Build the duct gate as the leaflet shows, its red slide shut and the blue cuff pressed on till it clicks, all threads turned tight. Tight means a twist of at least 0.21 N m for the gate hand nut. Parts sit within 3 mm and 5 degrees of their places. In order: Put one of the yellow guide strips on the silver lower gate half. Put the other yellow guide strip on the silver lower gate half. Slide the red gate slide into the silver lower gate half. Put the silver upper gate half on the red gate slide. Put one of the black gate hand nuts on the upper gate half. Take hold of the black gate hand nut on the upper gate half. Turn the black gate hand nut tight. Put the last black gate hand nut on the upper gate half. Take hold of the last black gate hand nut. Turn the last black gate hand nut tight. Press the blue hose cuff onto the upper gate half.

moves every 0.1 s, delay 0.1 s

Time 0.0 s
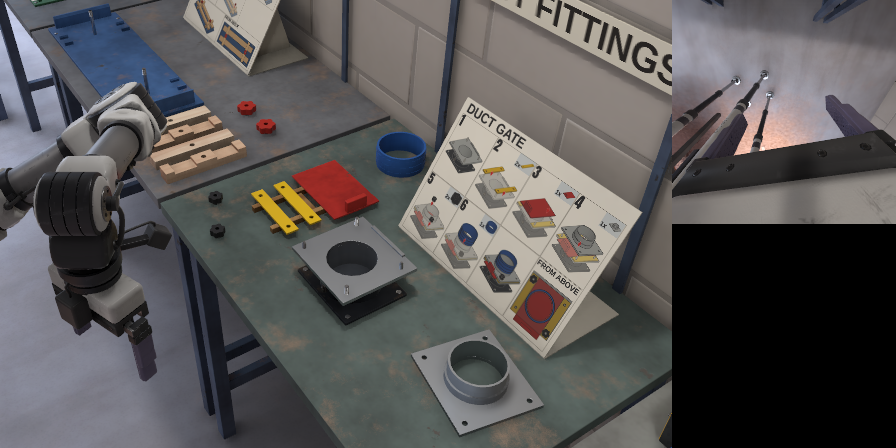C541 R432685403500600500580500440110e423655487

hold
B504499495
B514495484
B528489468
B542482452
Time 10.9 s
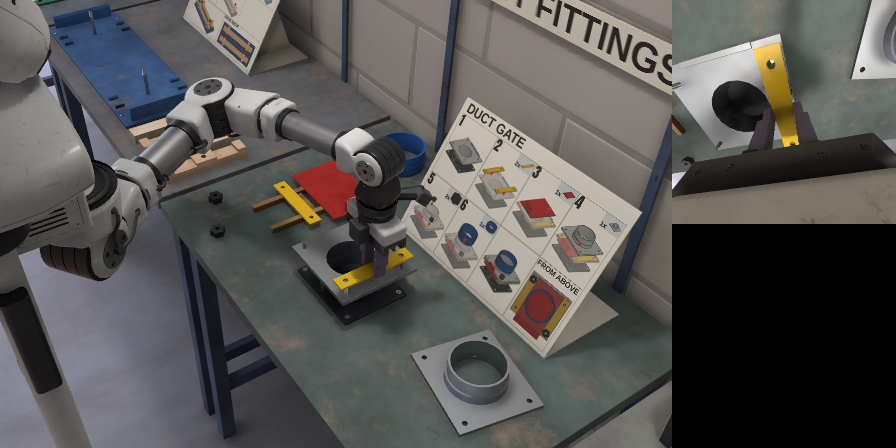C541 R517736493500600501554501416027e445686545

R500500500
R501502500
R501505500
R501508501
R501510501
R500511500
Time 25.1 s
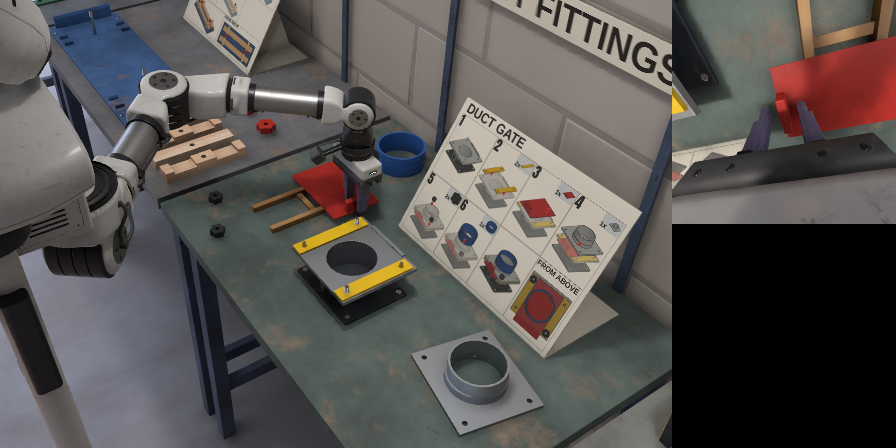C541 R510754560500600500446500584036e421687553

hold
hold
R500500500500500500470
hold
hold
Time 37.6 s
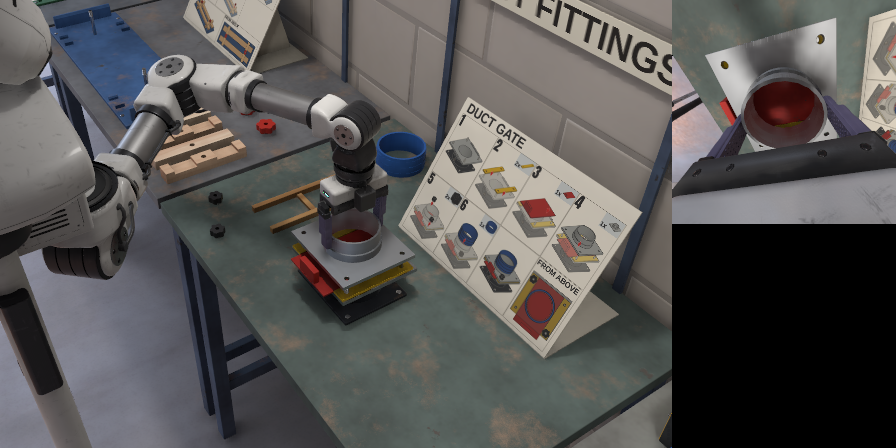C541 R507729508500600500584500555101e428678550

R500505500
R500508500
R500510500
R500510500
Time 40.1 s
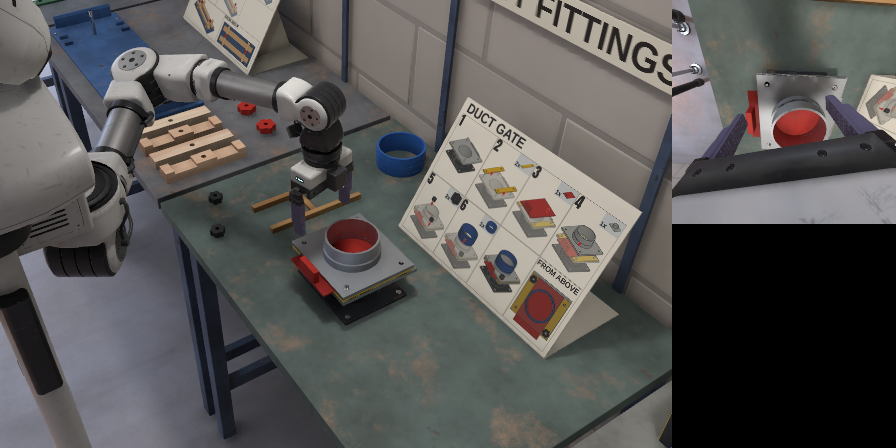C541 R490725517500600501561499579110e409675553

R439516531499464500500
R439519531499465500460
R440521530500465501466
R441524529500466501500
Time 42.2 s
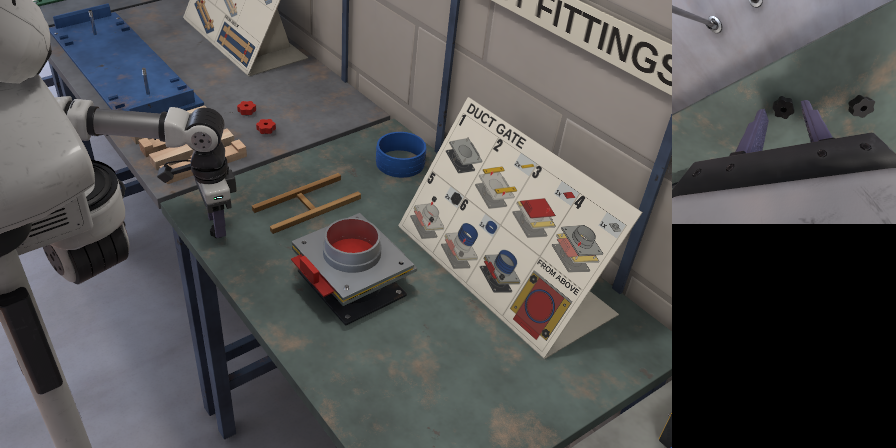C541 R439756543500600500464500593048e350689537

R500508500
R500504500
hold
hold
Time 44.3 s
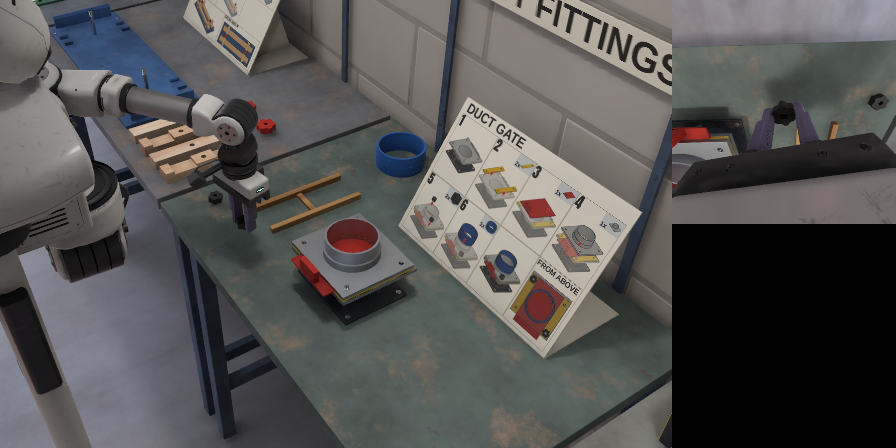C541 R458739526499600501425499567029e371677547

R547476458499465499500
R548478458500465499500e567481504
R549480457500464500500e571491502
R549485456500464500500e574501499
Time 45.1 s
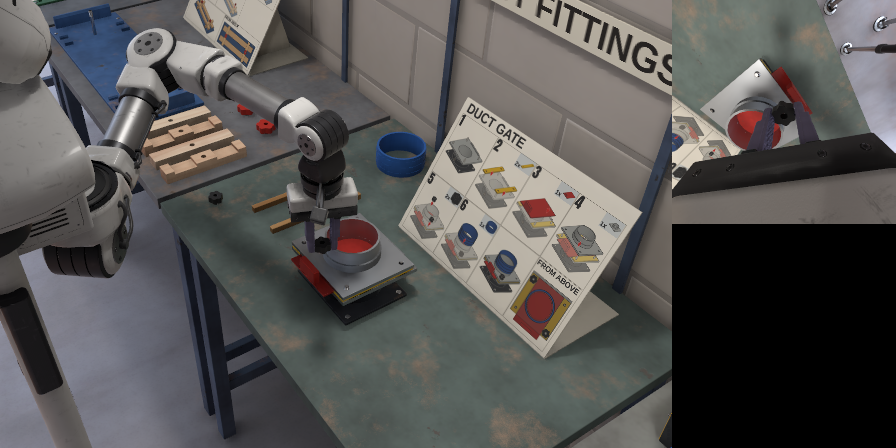C541 R496725493499600501403500475029e425663547

R515526487500488499500
R504521497
R500511500
hold
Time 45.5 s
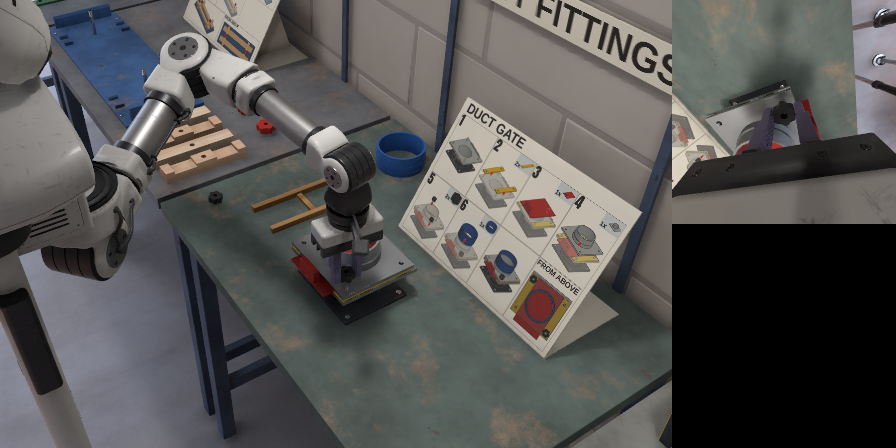C541 R504734485500600501410500456029e437664543

R500501501
R500501501
hold
hold
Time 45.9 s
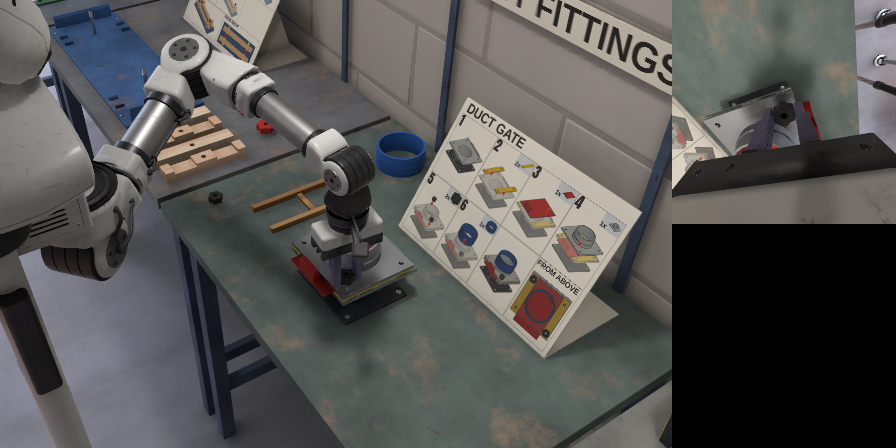C541 R504735485500600501410500456029e437664543

hold
R500501500
R500502500
R501504500
R501504499
R501505499
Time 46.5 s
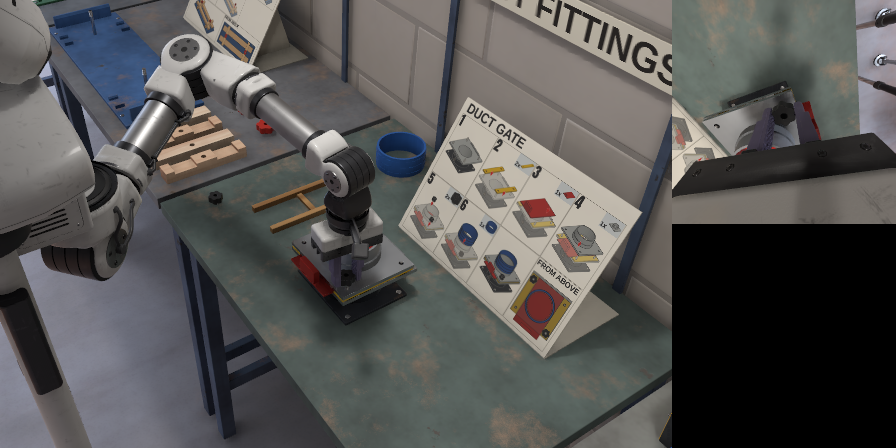C541 R505735485500600501410500456029e437664543

R500504500
R500503500
R500502500
hold
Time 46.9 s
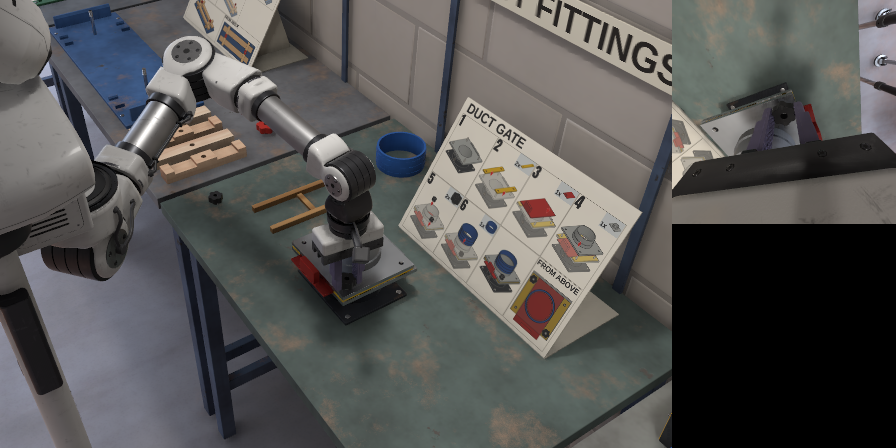C541 R505737485500600501410500456029e438665543

hold
R500502501500524500500
R500502501499549500500
R500502501499563500500
R500502500500564500500e502521506
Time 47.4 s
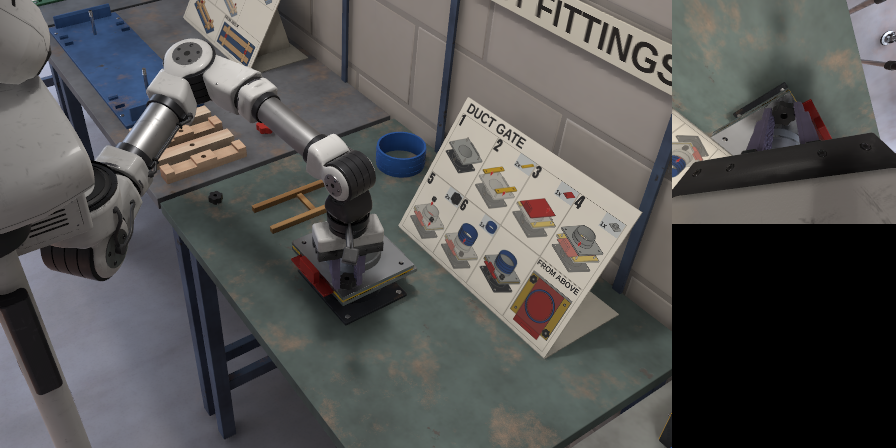C541 R505737485500600501401500485029e438667544

R500502500500564500500
R500502500500565500500
R500502500500565500500
R500502501500565500500
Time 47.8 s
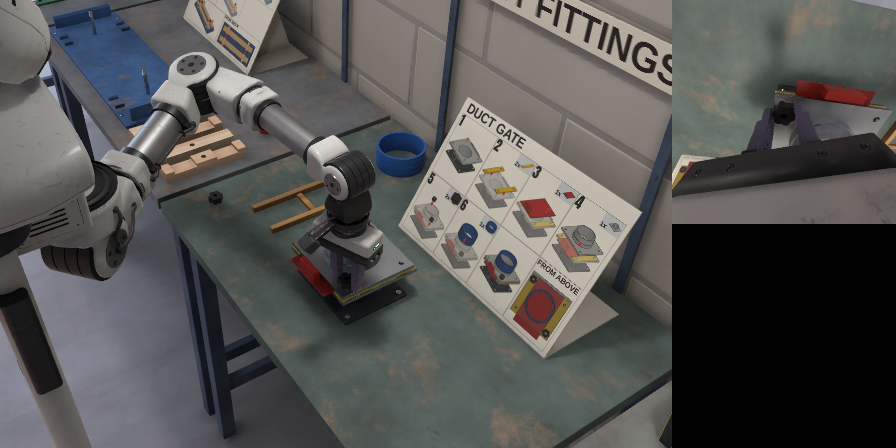C541 R505737485500600500425500566029e439674546

R500502500500565500500
R500502500500565500500e502515502
R500502500500565500500
R500502500500565500500
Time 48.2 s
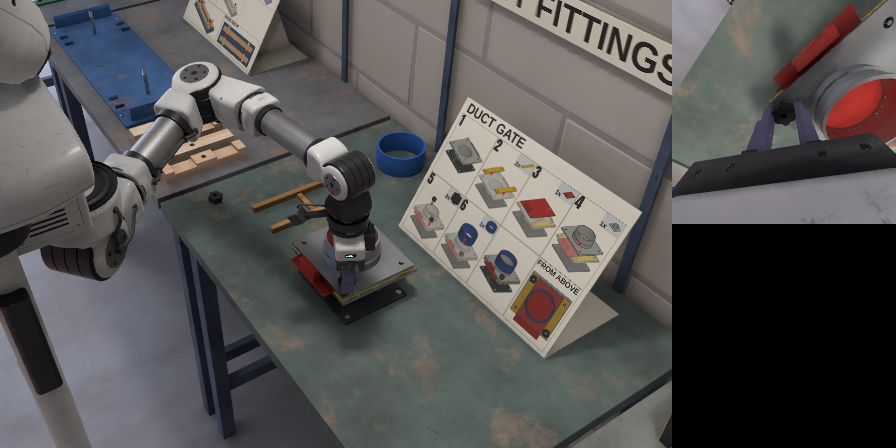C541 R505737485500600500504500600029e439680547

R500502500500565500500
R500502500500564500500e502514501
R500502500500564500500
R500502500500565500500
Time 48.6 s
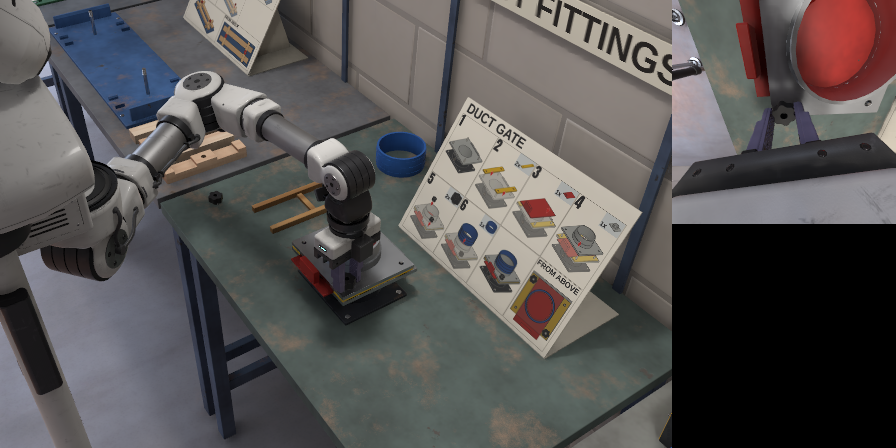C541 R505737485500600500580500561029e440685547

R500502500500565500500
R500502500500565500500
R500502500500565500500
R500502500500565500500
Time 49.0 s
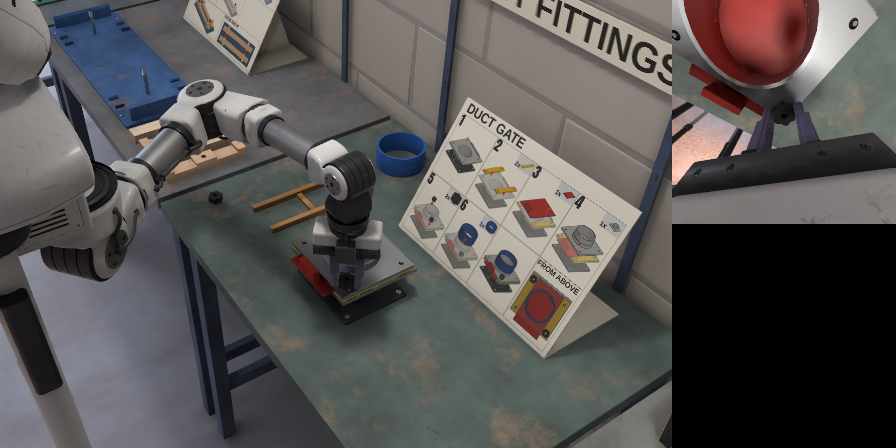C541 R505737485500600500597500477029e441688547

R500502500500565500500e503512499
R500502500500565500500
R500502500500565500500e500502500
R500502500500564500500e497490501
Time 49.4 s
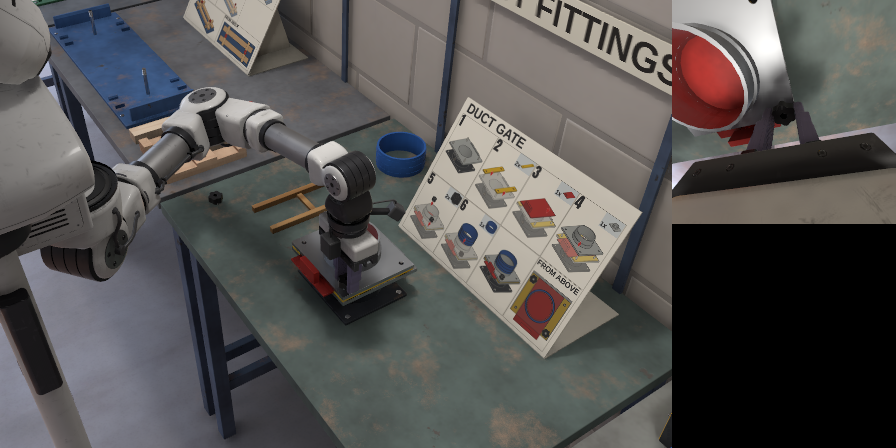C541 R505737485500600500544500410029e442692547

R500502500500564500500
R500502500500561500500
R500502500500541500500
hold
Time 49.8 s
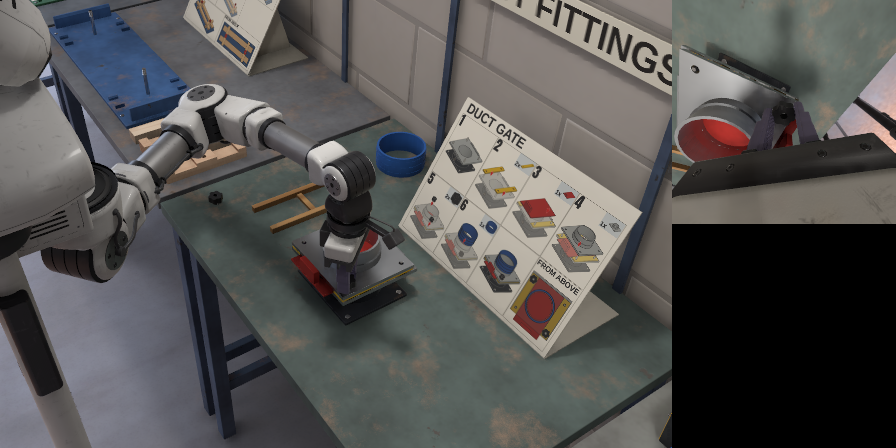C541 R505737485500600500460500408029e441691547

R500502500500504500500
hold
hold
hold
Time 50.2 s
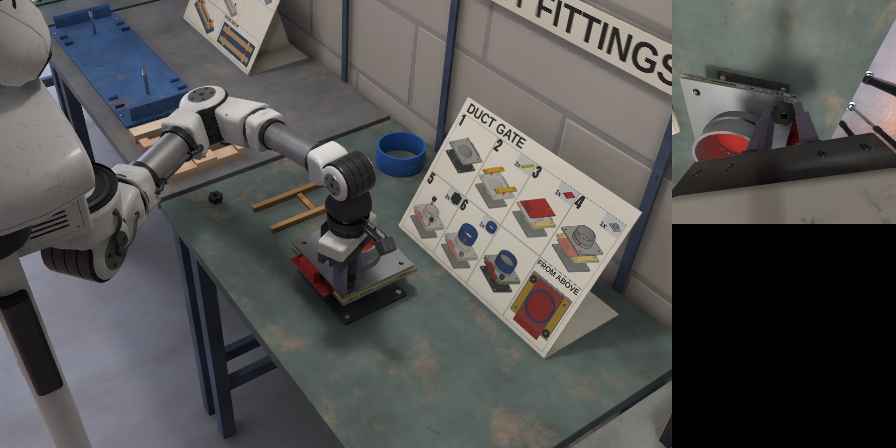C541 R505737485500600500446500416029e441691547

R500502500500500500510
hold
hold
hold
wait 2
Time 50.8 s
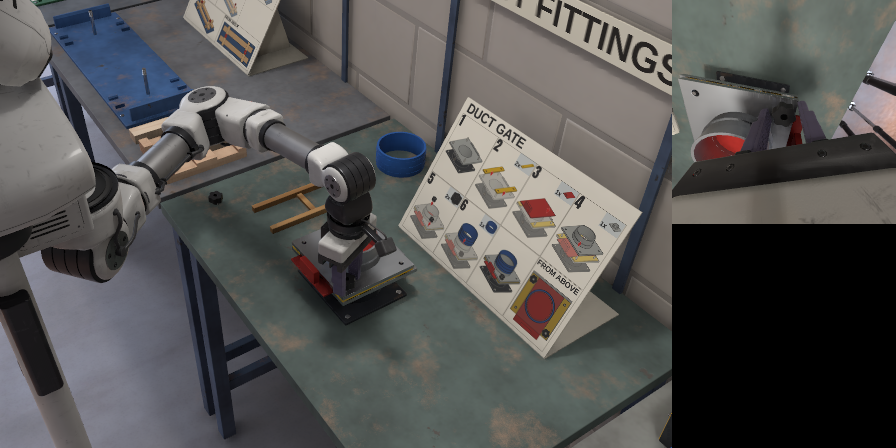C541 R505738485500600500446500416039e441691547

R500499500500487500500
R500499500500464500500
R500499500500445500500
R500499501500437500500
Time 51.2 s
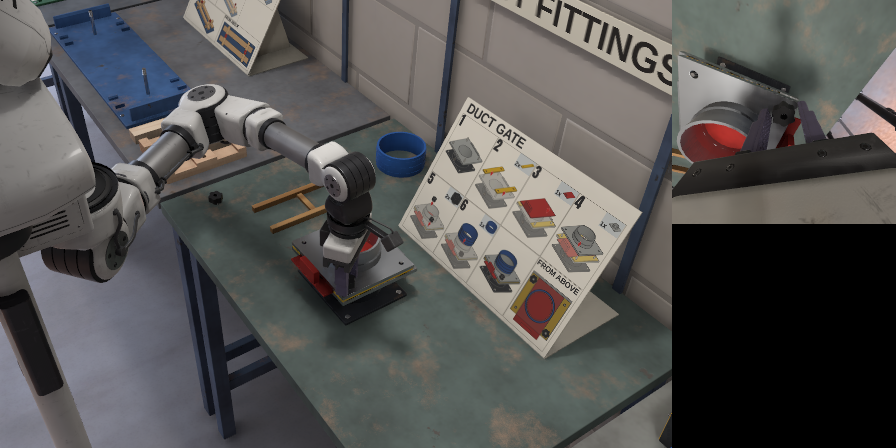C541 R505738485500600500474500403039e441690547

R500500500500436500500
R500500500500437500500
R500500500500437500500
R500500500500437500500e499493500
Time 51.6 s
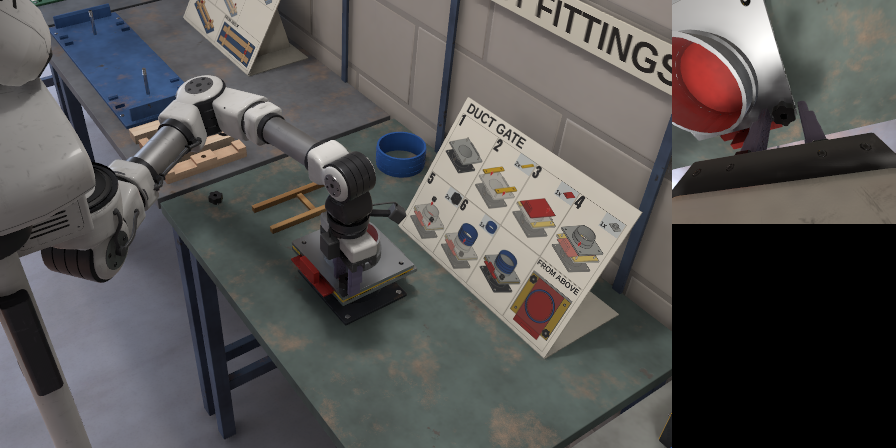C541 R505738485500600500557500418039e441686547

R500500500500436500500
R500500500500437500500
R500501500500437499500
R500500500500437499500
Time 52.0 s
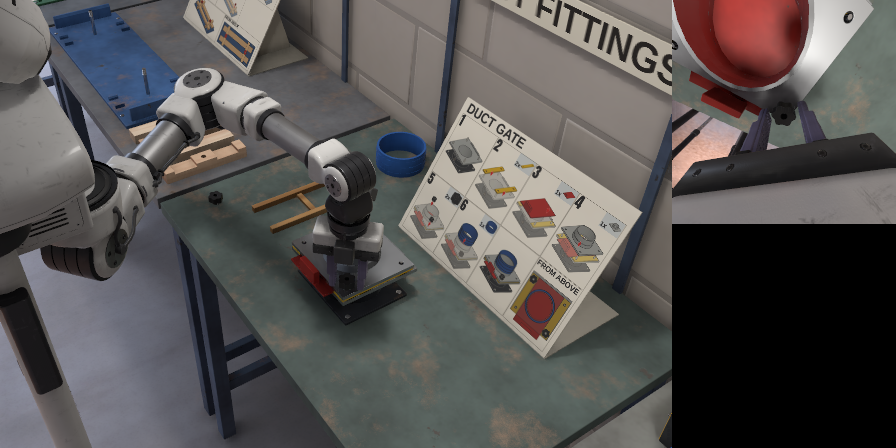C541 R505738485499600500600501491039e440682547

R500500500500436500500
R500500500500436500500
R500500500500437500500
R500500500500437500500
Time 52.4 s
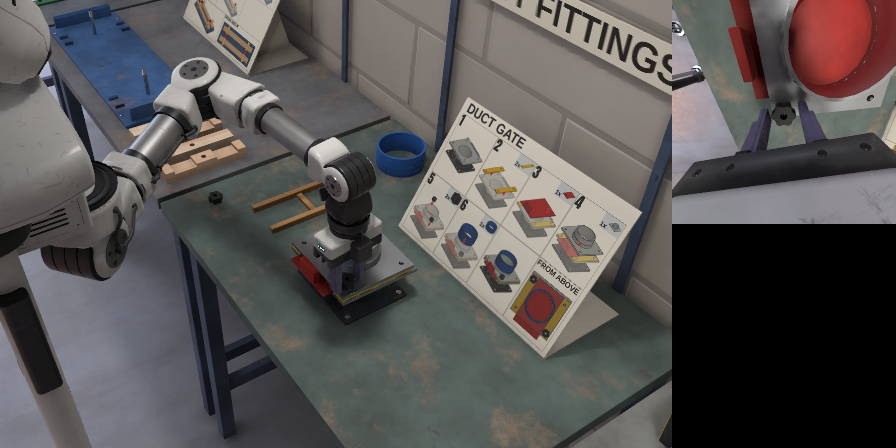C541 R505738485500600501570500571039e439677546

R500500500500437500500
R500500500500437500500
R500499500500437499500
R500500500500437499500e497485496
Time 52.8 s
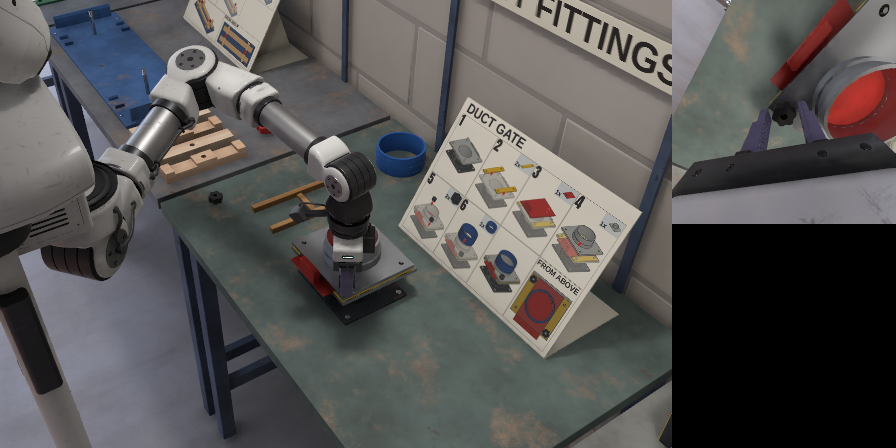C541 R505738485499600500491500600039e439670545

R499500500500437500500e498495499
R500500500500436500500e500503501
R501500500500436500500
R500500500500437500500e501504501
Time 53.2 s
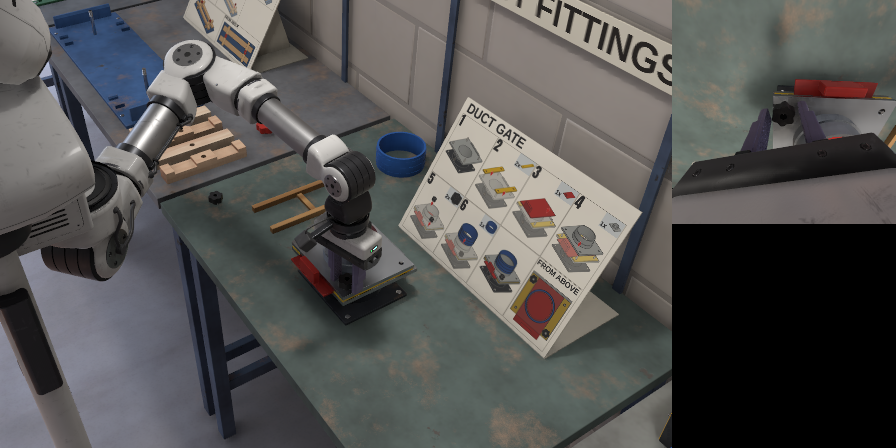C541 R505738485500600500418500557039e438667544

R500500500500450500482e501506502
R500500500500473500500
hold
hold
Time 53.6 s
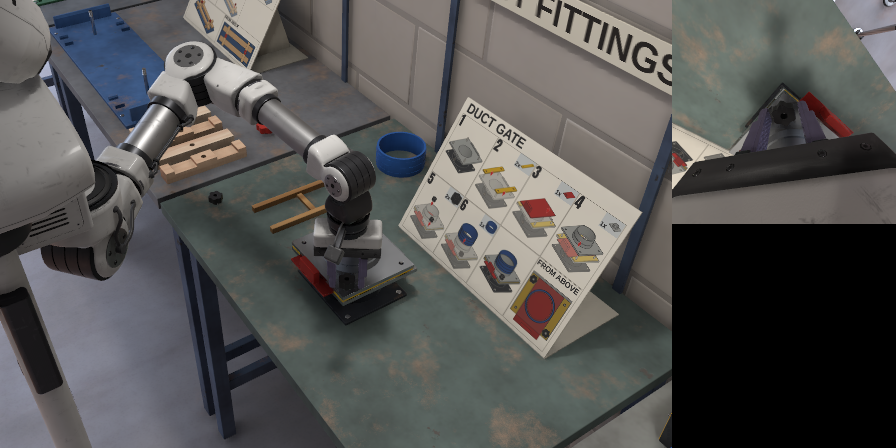C541 R505738485500600500400500504038e438668544

R500500500500500500500
hold
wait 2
R500500500500524500500
R500500500500549500500
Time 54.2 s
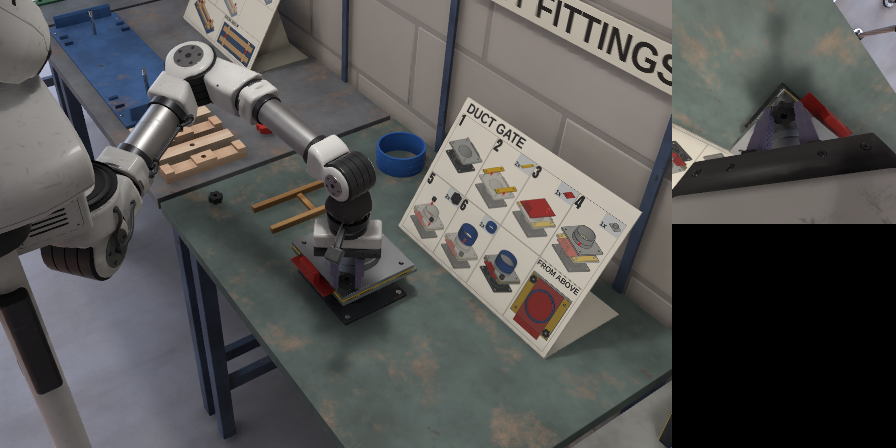C541 R505738485500600500400500504029e438668544

R500500500500563500500
R500500500500563500500
R500500500500563500500e502519504
R500500500500564500500
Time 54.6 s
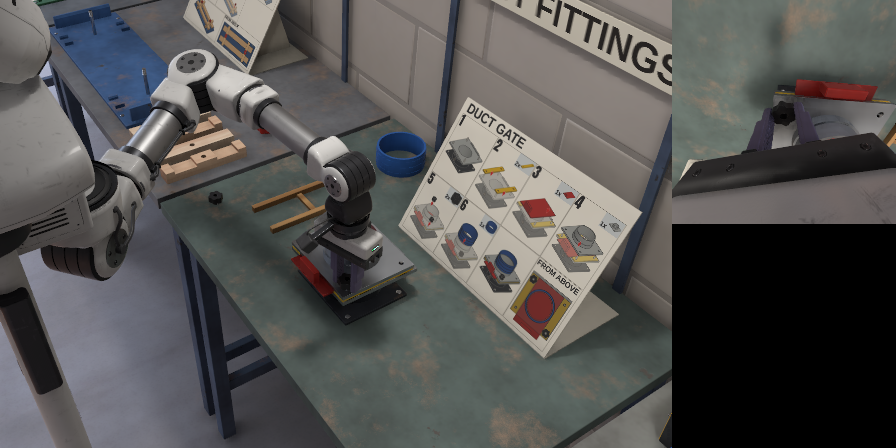C541 R505738485500600500429500571029e439673545

R500500500500564500500
R500500500500564500500
R500500500500564500500
R500500500500564500500
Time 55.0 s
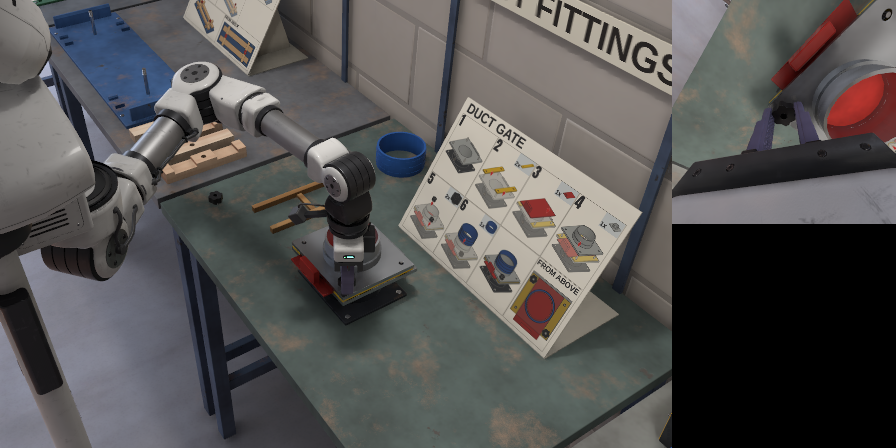C541 R505738485500600500509500600029e439680547

R500500500500563500500
R500500500500563500500e502514501
R500500500500564500500
R500500500500564500500
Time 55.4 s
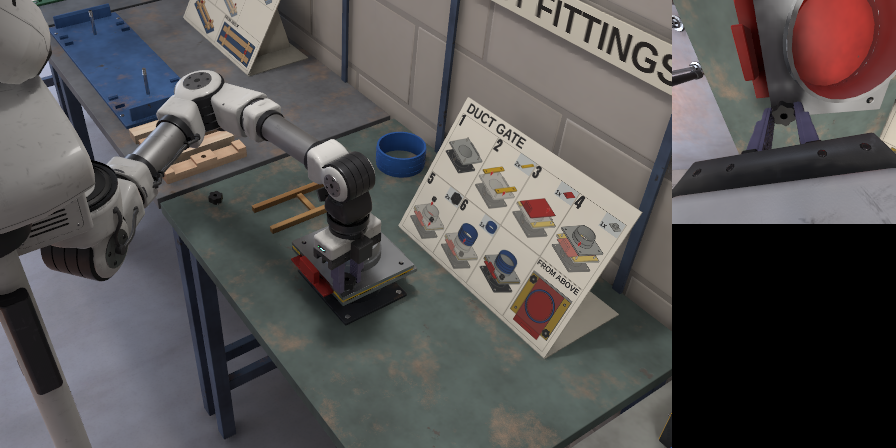C541 R505738485500600500582500557029e440684547

R500500500500564500500
R500500500500563500500
R500500500500563500500
R500500500500564500500
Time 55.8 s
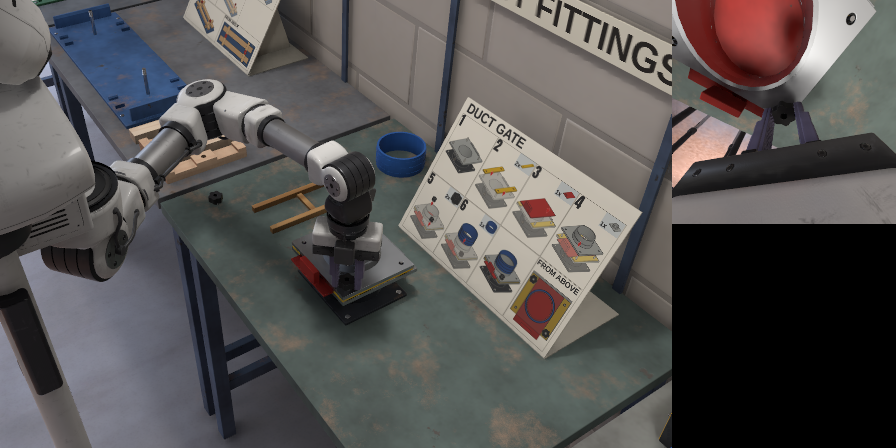C541 R505738485500600500596500473029e441688547

R500500500500564500500
R500500500500564500500
R500500500500564500500e503511499
R500500500500564500500
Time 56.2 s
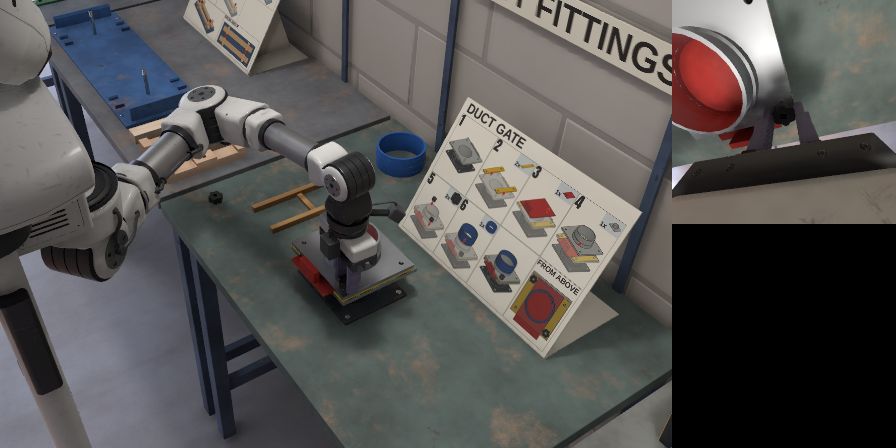C541 R505738485500600500541500409029e441691547

R500500500500563500500
R500500500500559500510
R500500500500539500500
R500500500500517500500
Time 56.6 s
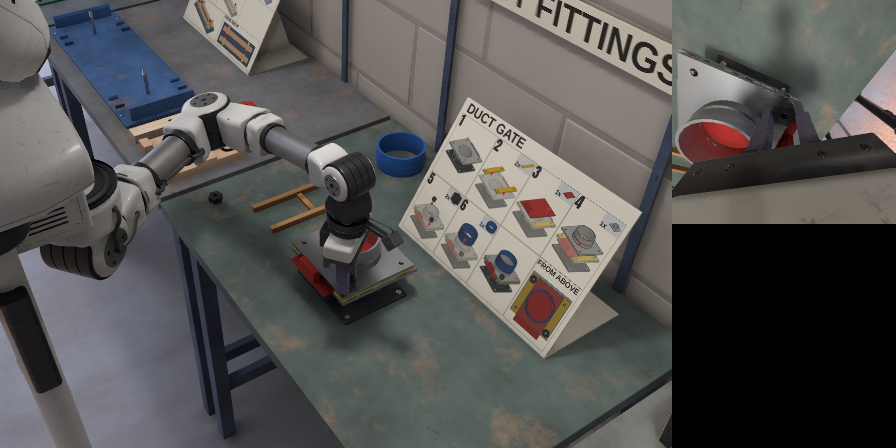C541 R505738485500600500458500409029e442694547

hold
hold
hold
hold
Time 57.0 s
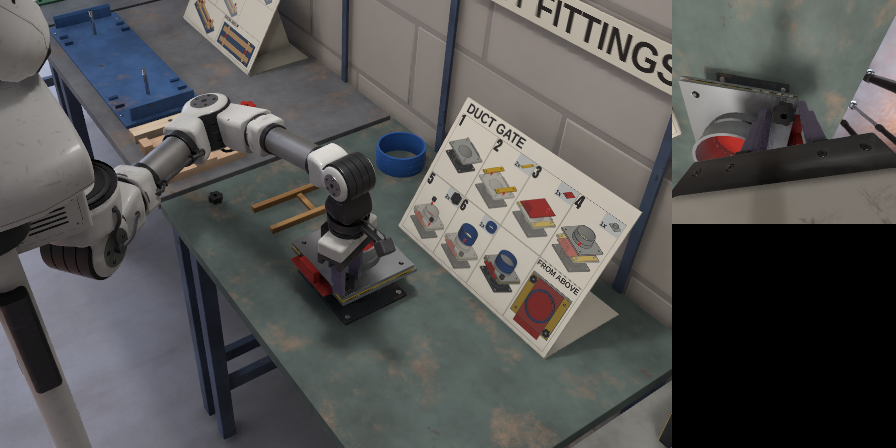C541 R505738485500600500445500417039e442695547

hold
R500500500500476500500
R500500500500452500500e496479501
R500500500500438500500
R500500500500437500500
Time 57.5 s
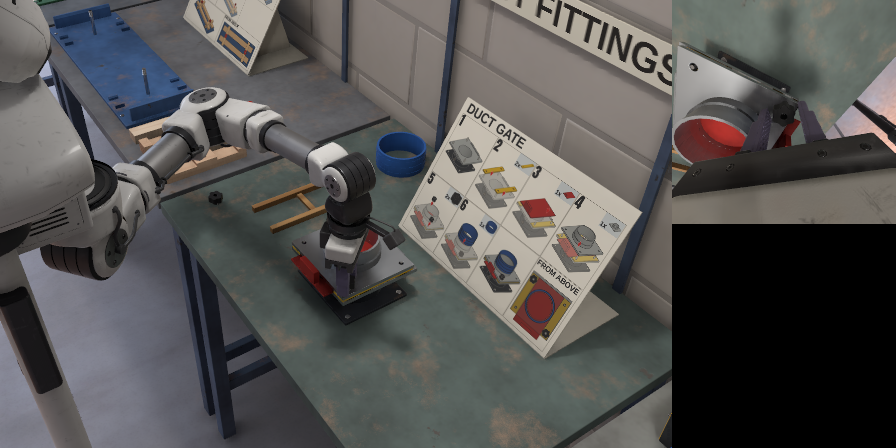C541 R505738485500600500483500402039e441692547

R500500500500436500500
R500500500500436500500
R500499500500437500500
R500500500500437500500
